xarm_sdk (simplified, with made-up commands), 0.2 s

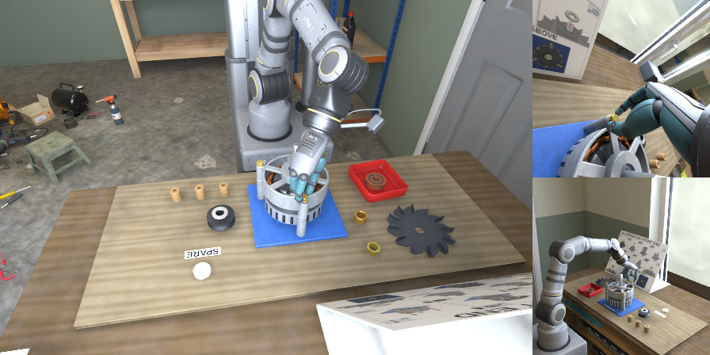R 533 -7 133, -1 0 -100, 68 -73 -1, 8, tips 14 25 104, 13 53 106, 6 38 52. Base. Camera 913 -127 527, -74 10 -67, 14 99 -1
arm.set_servo_cartesian([532.5, -7.1, 133.1, -179.3, 0.5, 43.0])
arm.set_gripper_position(80)
arm.move_thumb(13.7, 25.3, 104.3)
arm.move_index(13.0, 53.3, 105.7)
arm.move_middle(5.8, 37.7, 52.5)
base.move(0.0, 0.0, 0.0)

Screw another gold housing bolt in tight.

arm.set_servo_cartesian([533.4, -7.1, 135.4, -179.5, 0.1, 76.6])
arm.set_gripper_position(130)
arm.move_thumb(13.2, 21.8, 104.3)
arm.move_index(12.9, 56.7, 105.7)
arm.move_middle(5.3, 37.2, 58.6)
base.move(0.0, 0.1, 0.0)
